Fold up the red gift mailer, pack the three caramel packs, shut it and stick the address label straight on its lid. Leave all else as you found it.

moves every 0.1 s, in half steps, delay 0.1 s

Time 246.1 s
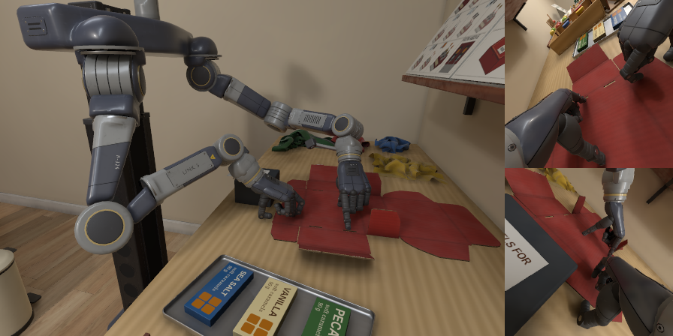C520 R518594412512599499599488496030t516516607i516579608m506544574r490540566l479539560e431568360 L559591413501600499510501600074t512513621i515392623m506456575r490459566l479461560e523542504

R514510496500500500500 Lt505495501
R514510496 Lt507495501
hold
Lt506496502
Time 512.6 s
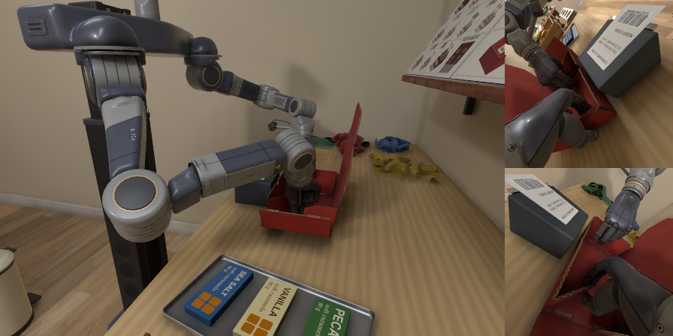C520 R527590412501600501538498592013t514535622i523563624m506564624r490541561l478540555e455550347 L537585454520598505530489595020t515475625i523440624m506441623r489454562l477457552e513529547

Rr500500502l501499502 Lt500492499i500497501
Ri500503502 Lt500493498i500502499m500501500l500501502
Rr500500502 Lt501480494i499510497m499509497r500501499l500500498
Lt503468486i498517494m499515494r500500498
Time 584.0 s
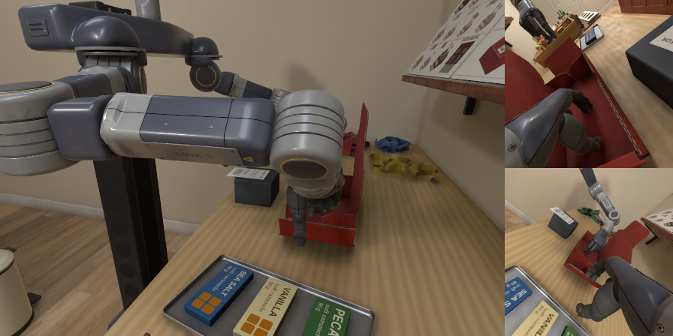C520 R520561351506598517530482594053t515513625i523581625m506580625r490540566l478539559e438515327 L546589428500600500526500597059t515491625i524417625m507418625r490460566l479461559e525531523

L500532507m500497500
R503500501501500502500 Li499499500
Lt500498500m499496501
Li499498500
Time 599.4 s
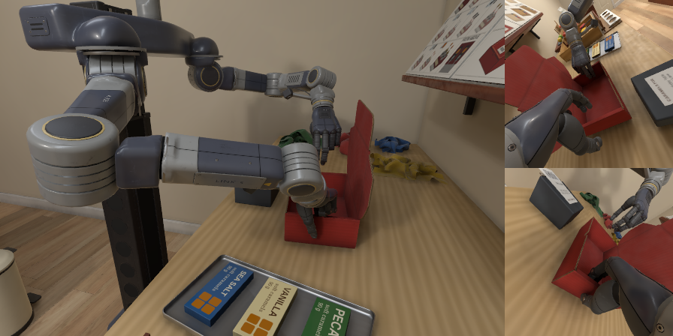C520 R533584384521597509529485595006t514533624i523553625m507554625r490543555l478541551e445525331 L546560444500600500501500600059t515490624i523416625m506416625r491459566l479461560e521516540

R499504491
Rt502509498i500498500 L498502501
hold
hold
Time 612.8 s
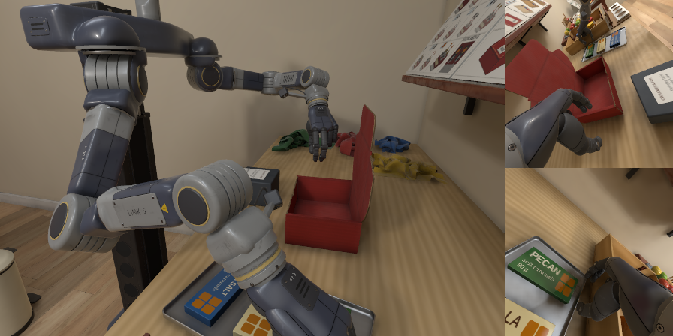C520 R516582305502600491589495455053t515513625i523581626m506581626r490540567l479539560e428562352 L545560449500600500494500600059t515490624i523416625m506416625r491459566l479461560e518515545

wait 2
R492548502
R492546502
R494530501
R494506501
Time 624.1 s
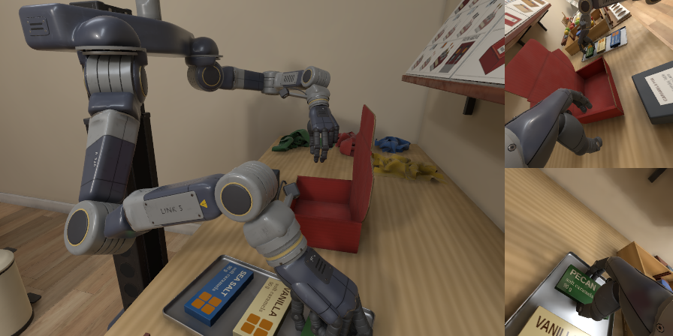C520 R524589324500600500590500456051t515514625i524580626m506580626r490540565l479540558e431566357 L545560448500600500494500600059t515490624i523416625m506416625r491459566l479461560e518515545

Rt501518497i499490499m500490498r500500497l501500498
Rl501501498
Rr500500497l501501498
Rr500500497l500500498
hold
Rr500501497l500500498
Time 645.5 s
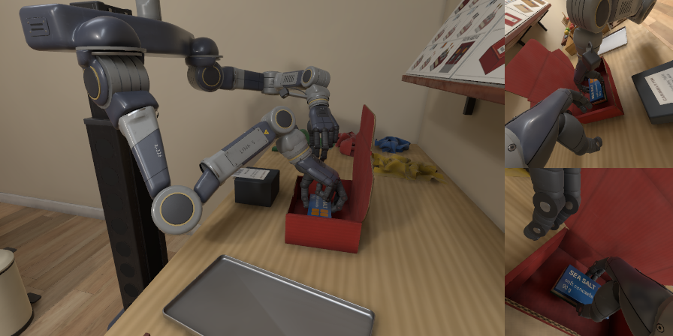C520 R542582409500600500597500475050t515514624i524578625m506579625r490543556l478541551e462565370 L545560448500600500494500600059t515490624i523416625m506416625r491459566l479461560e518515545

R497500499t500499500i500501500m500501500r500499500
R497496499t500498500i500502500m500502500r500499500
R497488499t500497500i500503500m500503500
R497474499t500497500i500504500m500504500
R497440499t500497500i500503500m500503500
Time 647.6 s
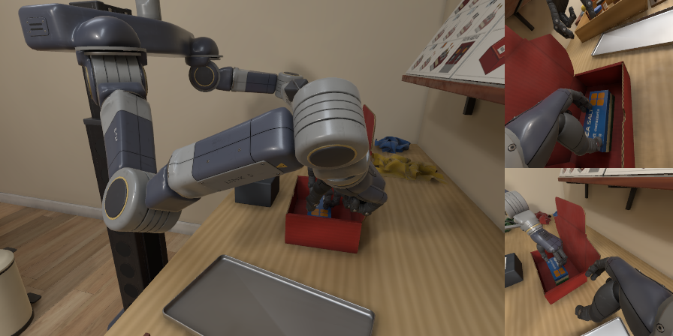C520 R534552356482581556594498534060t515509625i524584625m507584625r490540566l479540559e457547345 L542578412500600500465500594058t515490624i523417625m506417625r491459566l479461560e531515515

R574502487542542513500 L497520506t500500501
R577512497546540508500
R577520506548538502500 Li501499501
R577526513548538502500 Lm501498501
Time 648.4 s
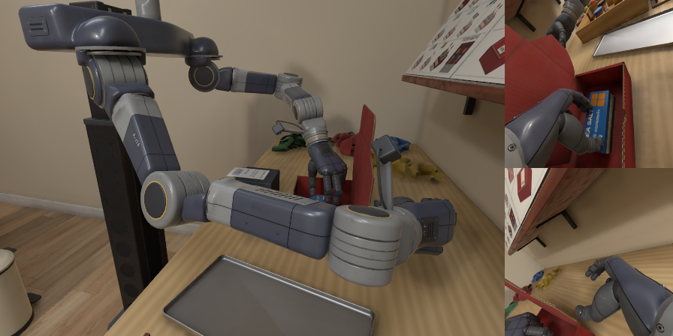C520 R564555357515531594599501484060t515509625i524584625m507584625r490540566l479540559e467550355 L542578412500600499465501594058t515490624i524417626m507417625r491459566l479461560e531516514

Li500497500
hold
Lm500497501
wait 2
R501498502
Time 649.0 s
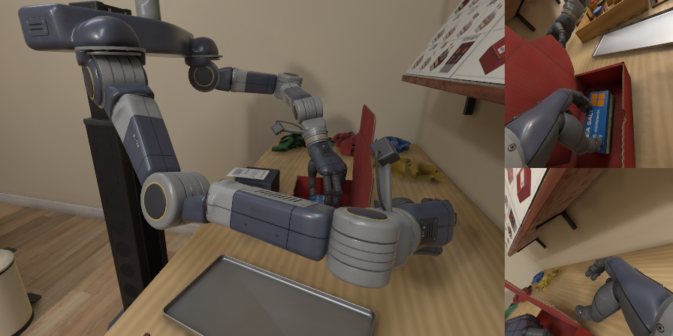C520 R564556357516531594599500484060t515509625i524584625m507584625r490540566l479540559e467551356 L542578412500600500465500594060t515490624i524415626m506417625r491459566l479461560e531516514

Lt501500500i500499500
hold
R501500502 Lm500496501
hold
R498500508t500501500i500499500m500499500 Li500500499
R493500520t500506500i500497500m500497500r500500499l500500499e485514502
R477500525t500503500r499500500l500499500 Li500501500
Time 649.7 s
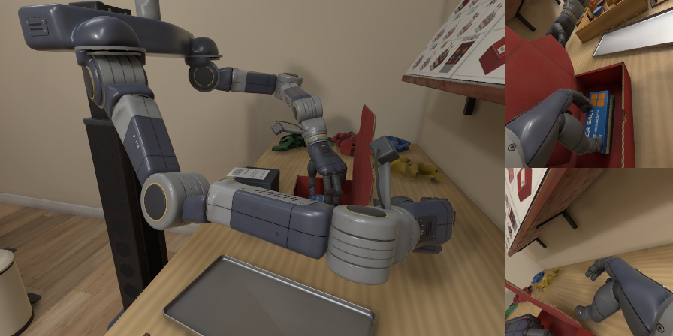C520 R564556358515531594599500484059t515509625i524583625m507584625r490540566l479540559e467552356 L542578412500600500465501594060t515490624i524415625m506417625r491459566l479461560e531516514

R458500522t500504500 Lt501500501
R447502524t501510499i499494500m500494499r500500498l500500498
R447506528t501516498i499491499m500491498r500500497l501500497
R457506534t500497500i500499500m500499500r500500501l500500501
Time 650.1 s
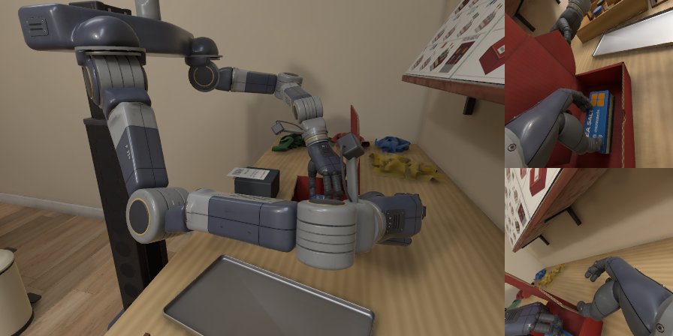C520 R555556363516531594599500483043t515520624i523578625m507578625r490540565l479539558e458560359 L542578412500600500465500594059t515490625i524416625m506417625r491459566l479461560e531516514

R469504539t500489501i501503500m500503501r500500502l500500502 Lm501495501
R484502544t500483501l500500502
R495498547t501485501
R504494546t501487501i500501500 Lm500495502
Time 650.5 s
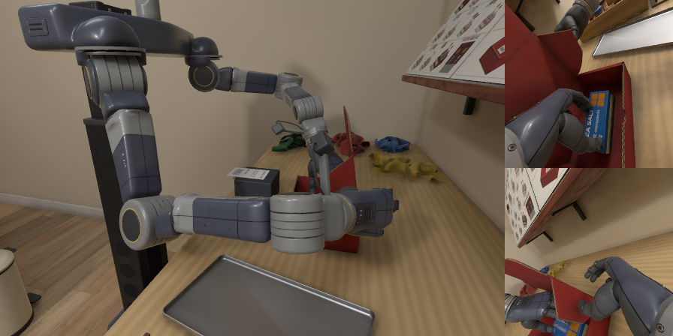C520 R549557371516531594599500483046t514518624i524579625m507579625r490540566l479539559e452566364 L542578412500600500465500594060t515490625i524416625m507416625r491459566l479461560e531516514

R513494543t502490500 Lt501500500i499501500
R515496533
Rt502498500
Rt501501500
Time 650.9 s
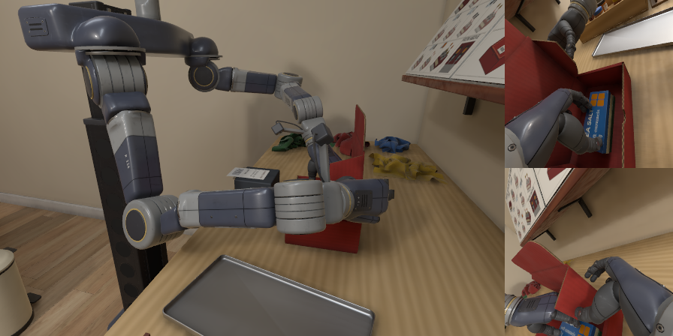C520 R551556379515531594599500484058t515506624i524579625m507579625r490540566l479539559e452568367 L542578412500600500465500594059t515490625i523417625m507416625r491459566l479461560e531516514

Rt501503501 Li501500500
R501500502t501505500
R501500506t500506500i500495500m500495500
R499500514 Lt501500500
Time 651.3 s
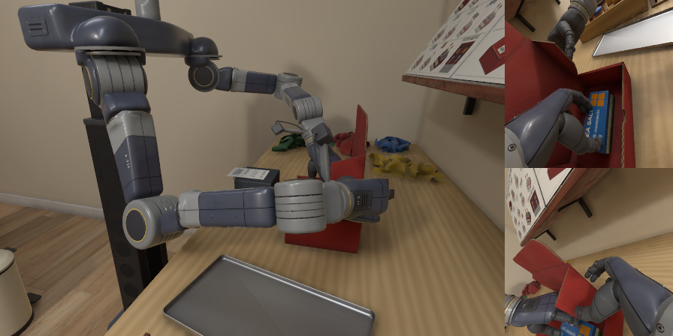C520 R551556379515531594599500484056t516508624i524579625m507579625r490540566l479539559e452568367 L542578412500600500465501594059t515490624i524417625m506416625r491459566l479461560e531516514

R499500519t499506500i500495500m500495500
R507498519t500505500i500495500m500495500
R511500519t500505500i500495500m500495500
R512500516t501500500i500495500m500495500
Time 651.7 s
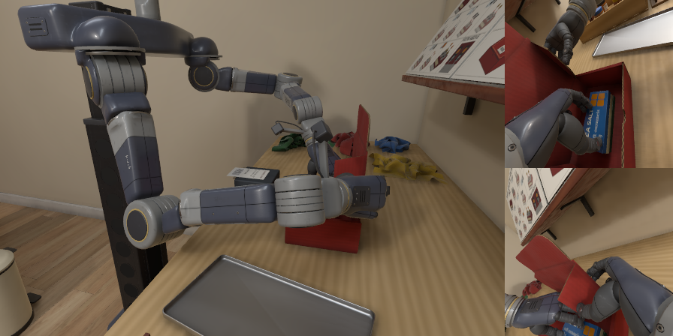C520 R552556383515531594599500484043t515514624i524573625m507573625r490540566l479539559e452569368 L542578412501600499465501594059t515490624i524417625m507416625r491459566l479461560e531516514

R511500515i500495500m500495500
R510500513t500498500i500495500m500495500
R510500510i500495500m500495500
R509500508i500495500m500495500
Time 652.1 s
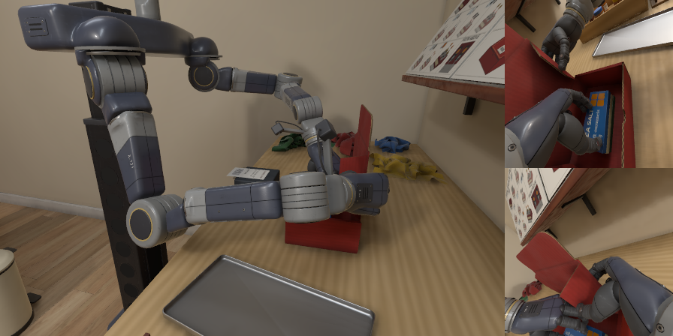C520 R554556385515531594599500484038t515513624i524567625m507566625r490540566l479539559e453569369 L542578412500600499465501594059t515490624i524417625m507416625r491459566l479461560e531516514

R508500507i500495500m500495500
R507500505i500495500m500495500
R507500505i500495500m500494500
R507500505t501510500i499497499m500497499
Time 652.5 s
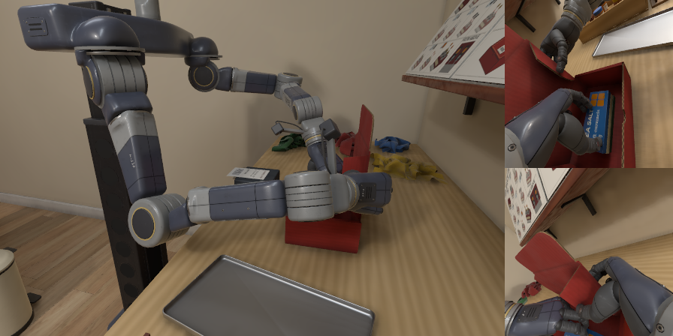C520 R556556386515531594599500484034t515512624i524561626m507561626r490540566l479539559e454568369 L542578412501600499465501594059t515491624i524417625m506416625r491459566l479461560e531516514

R506500506t501512499r500500499l500500499 Lm499496501
Rt501514499i499498499m500498499r500500498l500500498
Rt500510499i500496499m499496499 L497514506
Ri500495499m499495498 L495504507
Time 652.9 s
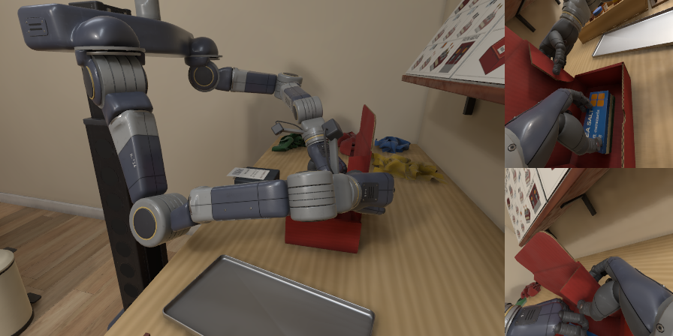C520 R557556386516531594599500484023t515520624i523559625m507558625r490540564l478539558e455568369 L542578412500600500465500594059t515490624i524416625m506416625r491459566l479461560e531516514

Rt499507499i500494499m500494498r500501499l501501499 L493486508
Rt499508499i499494499m500494498r500501499l501501499 L494462506
Rt500509499i499494499m500494499 L497458502m501502500
Rt500510498i499494499m500494499r500500499l500500499 L497478502t499500500m501503499
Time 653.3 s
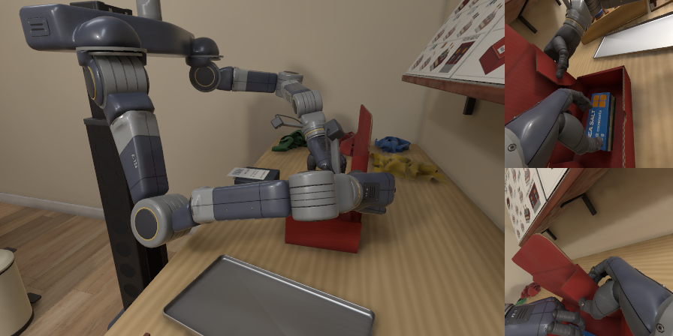C520 R557556387515531594599500484014t515524624i523554624m506554624r490541562l479540557e455568369 L542573412500600500465500594061t516490624i524416625m506412626r491459566l479461560e531514515

Rt501511498i499494499m500494499r500500498l500500498 Lm501503499e501490495
Rt501511497i499494498m499493497 Lm500502499
Rt501511498i499493498m499492497r500501498
Rt501512497i499493498m499492497l500501499
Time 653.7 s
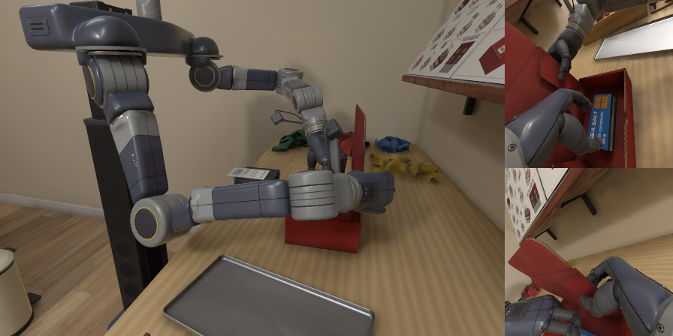C520 R557556387515531594599500484005t515530623i523550624m506550624r490541560l479540555e454568369 L542572413500600500465500594060t515490624i524416625m506416625r491459566l479461560e531512515

Rt501513497i498493498m499491497r500501498l500501499
R494498501t501516495i498492497m499490496l500501498
Rt501518495i498491497m499490495
R497500502t502520494m500489495
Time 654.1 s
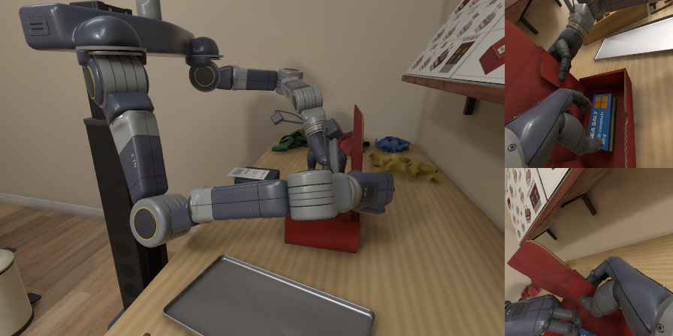C520 R556556386516531594599500484004t514529624i523548624m505549625r490542559l478541553e454568369 L542572413500600500465500594059t515490624i524416625m506416625r491459566l479461560e531512515

hold
Rt502523493m502489494r500501499
Rt501518495i497494497m502491495 L499496505500498500500t500496500i500504500m500504500
R497500502t500506498i499498499m500497498r499500500 L502480527497490506500t500495500i500505500m500505500
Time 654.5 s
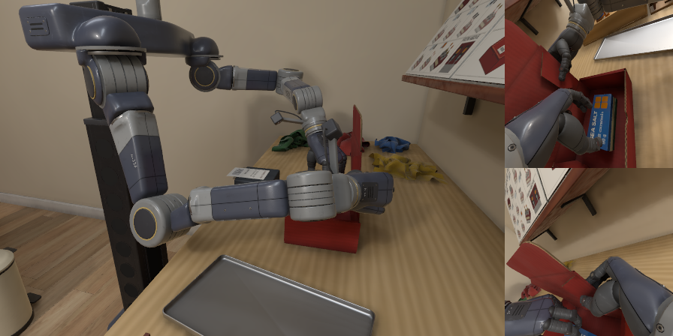C520 R556556386516531594599500484003t514529624i524547625m506548625r490542558l478541553e454568369 L542572413500600500465500594059t515490624i524416625m506416625r491459566l479461560e531512515

R494498501t499499500i500501500m496501500r500499501 L504460551494482513500i500505500m500505500
R490498499t499497500i501502500m496502500 L505454564493480516500t500496500i500504500m500504500
R486500496t500497500i500503500m498503500 L506458566493484516500t500496500m500502500l500500499e478490570
R487500489t500496500i500504500m498503500e492500491 L509466567493488516500t501484498i499508499m500507499r499500498l500500498
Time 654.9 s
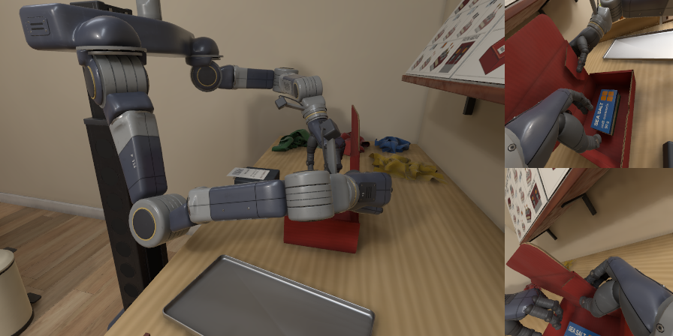C520 R555556386515531594599500484010t514526624i524550625m503551626r490542558l478541553e454568369 L542564423491599495453500588048t515485624i524422625m506422625r491459566l479461560e528511526

R486498485t501491499i500520500m499517499r500500502l501498502 L512472569491492517500t500497500i499502500m500502500r499500500l500500499
R486498480t501482499i500531498m500524498l500499504 L516478572491496517500t500502500i500499500m500500501l500500501
R485500479t501480499i499528498m502527498 L515484574493500516500m500497501
R486498471t501483499i499515500m503516500r500500502l500500503 L515486574492500514500r500500501
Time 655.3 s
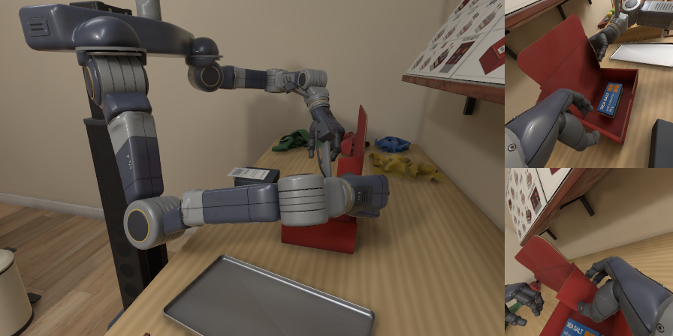C520 R552556382516531594599500484045t515512624i525574625m502571625r490542560l478540555e452569368 L545558439479597488449500586041t515480624i523425625m506424625r490460565l479461559e521512541

R485498467t500494500i499502501m503505501 L517486573491500517500
R484498461t500503501m503499501r500500502l500500502 L522484570489498518500e466524536
R482500450t500508501r500500502l500500502 L528484565488494519500e473520525
R478500439t500509501 L536488546484486521500e482522513
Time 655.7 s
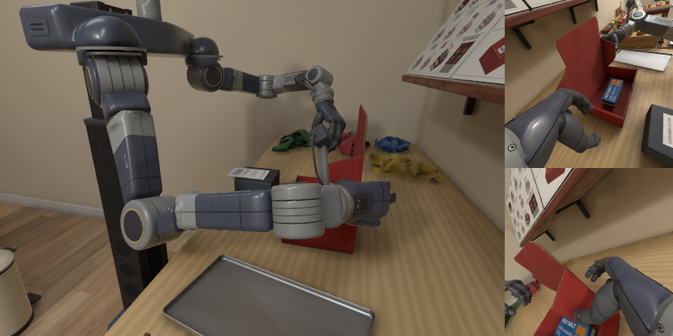C520 R549556374516531594599500484062t515504624i524581625m506580625r490541562l478540558e451568365 L550554455468592479447501585045t515483624i524423625m506423626r490460566l479461560e512519552

R471498434496498500500t500509500i500499500r500500502 L544490523481480523500e493526500
R446494455475486501500l501499501 L547494505481476523500e503524489
R422490481454474501500 L548494495483474522500e506518487
R410490497444468500500r500499501 L545496490482472520500
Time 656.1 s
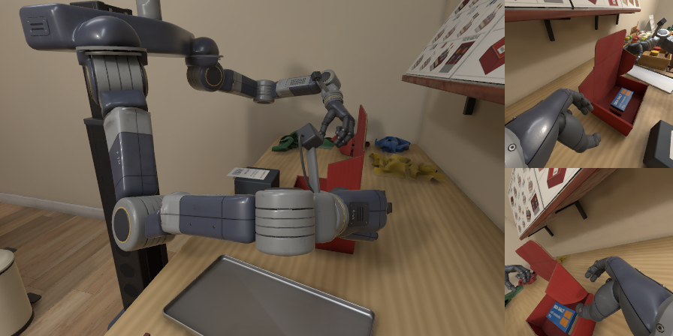C520 R540556363509543590600499491052t515513624i523580625m506580625r490541565l479539560e450564360 L560552458457581461434502575045t515483624i524423625m506423626r490460566l479461560e510524553

R412490507442468499500 L544498488481472518500
R426494524444466495500 L546500487479474519500
R438500545445464493500r500500501 L544502484478474518500
R454506568447464489500 L541506479477474516500
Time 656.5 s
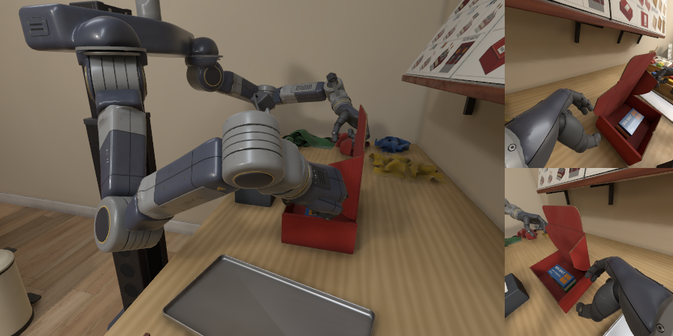C520 R522555365492577564599498516051t515514624i523580625m506580625r490541565l479539560e445562355 L570551455456567440420501560045t515483624i524423625m506423626r490460566l479461560e511529549

R466510585450462485500e493508508 L537510476475476517500e501532478
R476512595450462483500e501506509 L536514474472478516500e499536475
R490514598453462483500 L535516473471478514500
R523516600462466483500 L533516469471478514500
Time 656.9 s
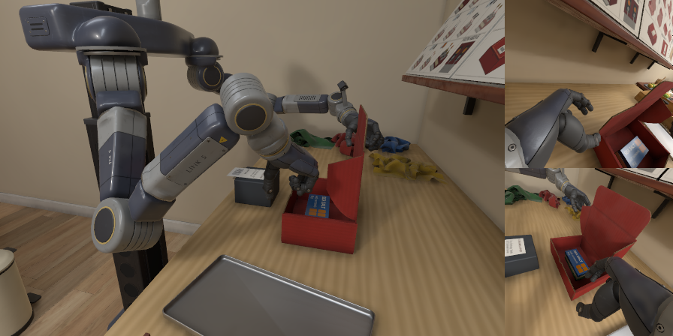C520 R515559382489596526590498544051t515514624i523580625m506580625r490541566l479539560e443564357 L579553448461547421411501545045t515483624i524423625m506423626r490460566l479461560e511537545

R557518594470472485500 L530516471473478513500
R575524586479476487500 L518510483484486509500
R581538571486480487500
R575562542492490491500
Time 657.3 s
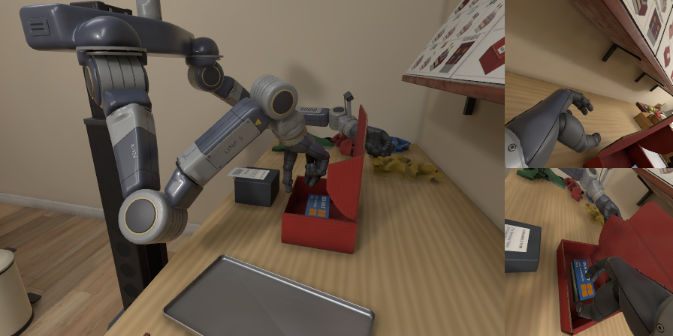C520 R529564401497600502578501563051t515514624i523580625m506580625r490541566l479539560e455562359 L585556443468531410406499533045t515483624i524423625m506423626r490460566l479461560e510546538

R563582517497496495500e508508518 L496498500
R536572502
R511546496
R498522497
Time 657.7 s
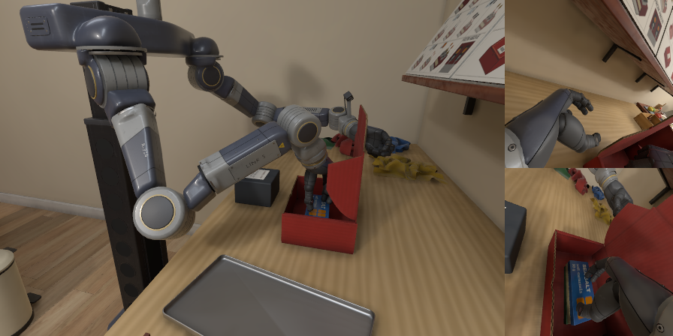C520 R540578405500600500575500566050t515514624i524579625m506579625r490541566l479539560e458562363 L585556443468531410406499533045t515483624i524423625m506423626r490460566l479461560e510546538

R498522497
Ri500501501
Rm500501501
Rt500500501m500502501
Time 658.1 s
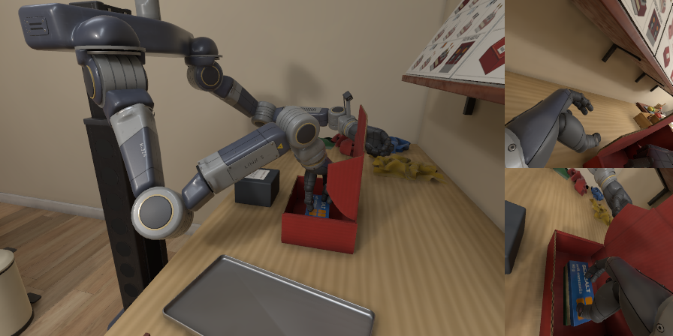C520 R540578405501600500576500566050t515513624i524579625m506579625r490541566l479539560e458563363 L585555443468531410406499533045t515483624i524423625m506423626r490460566l479461560e510546538

hold
L501498497
Ri500503500m500503500 L502496496
hold
hold
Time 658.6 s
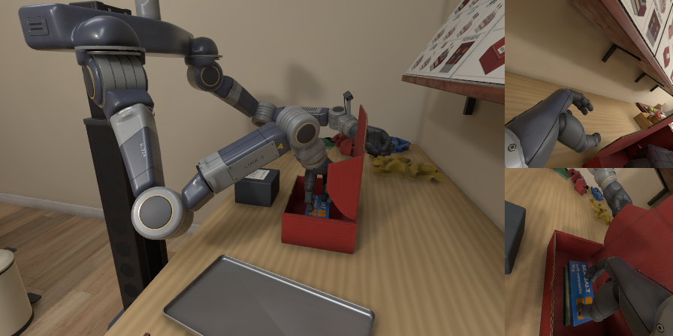C520 R540578405501600500576500566050t515514624i524578625m506579625r490541566l479539560e458563363 L585555443468531410406499533045t515483624i524423625m506423626r490460566l479461560e510546538

hold
L489500485499504498500t500503500i500497500m500497500
Ri500503501 L476500475499506498500
Ri500504501 L460502484500504500500
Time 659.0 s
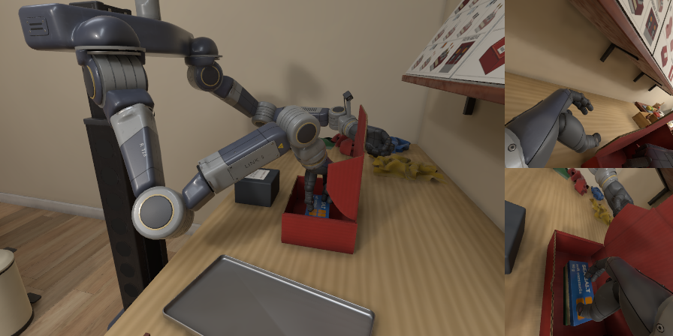C520 R540578405500600499576500566051t515514624i524579625m506580625r490541566l479539560e458563363 L583555441467531411406500535048t515484624i524422625m506421626r490460566l479461560e510546537

L450502501e473508529
L443506505e466510534
Rm500499500 L443508498t500502500e467512526
Ri500505500 L448506486t501504500
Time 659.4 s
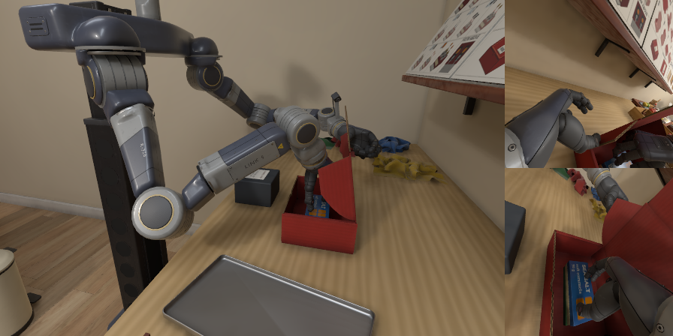C520 R540578405501600500576500566051t515514625i524578626m506581625r490541566l479539560e458563363 L572556441466531411407500536048t514483624i524421625m506420626r490460566l479461560e505548542

L456504477
Rm500499500 L466500466t501506501
Ri500505500 L477496460t502507501
Ri500505500 L484496456
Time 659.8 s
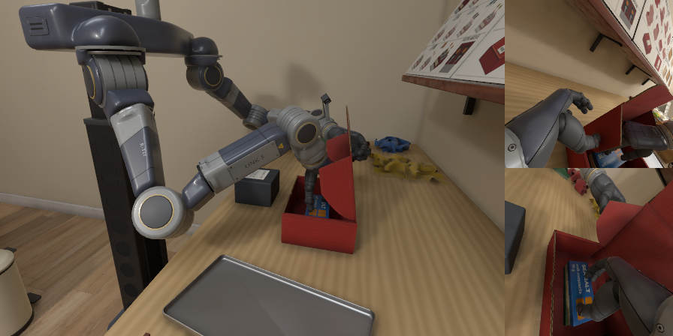C520 R540578405500600500576500566051t515514625i524579625m506581625r490541566l479539560e458563363 L564557436466531411407500536049t514484624i524421625m506420626r490460566l479461560e501550545

Rm500499500 L492496458t502505500
L497498471
Rt500501500
Lt501500500
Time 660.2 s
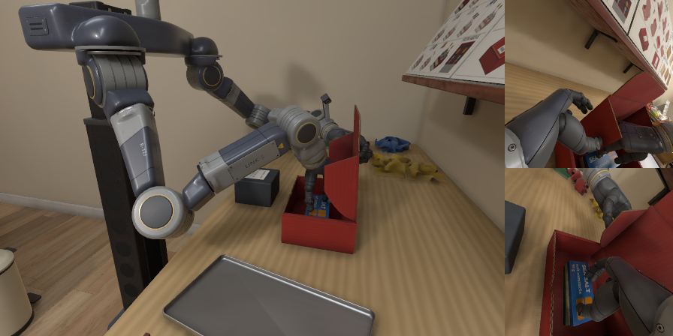C520 R540578405500600499576500566052t515514625i524581625m506580625r490541566l479539560e458562363 L563556429466531411407500536055t515490624i524421625m506420626r490460566l479461560e504549542

Rm500499501 Lt501499500
Ri500502501 L498498497t500496500i500504500m500505499
Ri500501501 L495498491t500494500i500505500
Rt499501500 L490498487m500505500e508490502
L492498482t500495500i500505500m500504500
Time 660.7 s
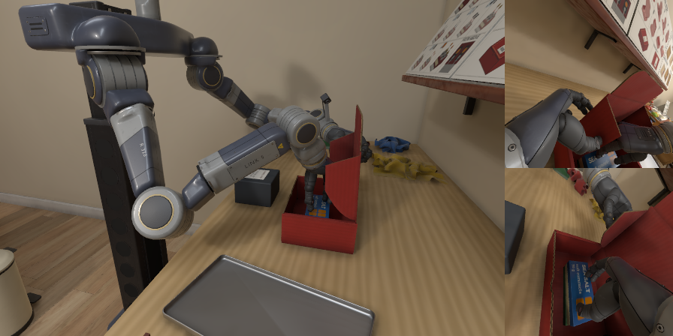C520 R540578405501600500576500566052t515513624i524581626m506580625r490541566l479539560e458563363 L562556429466531411407500536049t515487624i524423625m506423625r490460566l479461560e504549542

Ri501501500m499499500 L499498478t500496500i500504500m500504500
L500500477t501496500i500504500m500505500
Ri501500500 L501500478t501501500i500505500m500505500
L502500483m500505500
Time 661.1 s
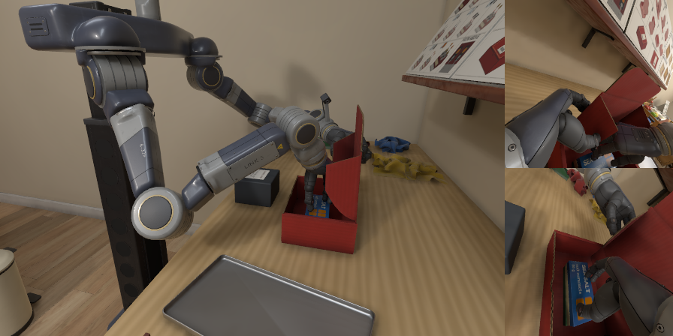C520 R540578405501600500576499565052t515513624i524581626m506579625r490541566l479539560e458563363 L561555425466531411407500536039t514482624i524428625m506428625r490460566l479461560e507547541

L503500485i500504500m500505500
Rt499502500 L504500486i500505500m500505500
Ri500499500 L503500489m500505500
Rm501500500 L504500491i500505500m500505500
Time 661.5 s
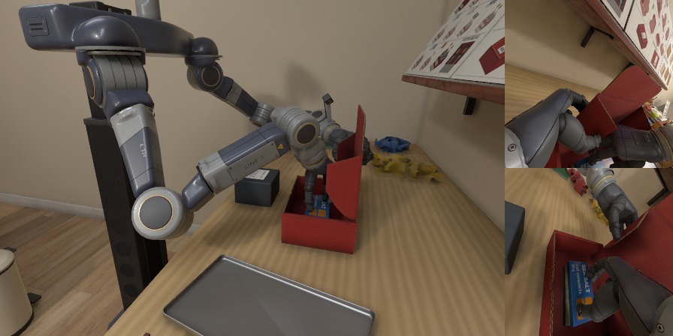C520 R540578405501600500576499565052t515513624i524581626m506579625r490541566l479539560e458563363 L562555422466531411407500536037t514485624i524433625m506434625r490460566l479461560e509547539

L504500491i500505500m500499500
L504500491i500505500
Ri500498500 L502500492t500496500i499500500m500501500
Rt499503501m500501501 Lt500489499i499502499m500506499r500500499l500500499
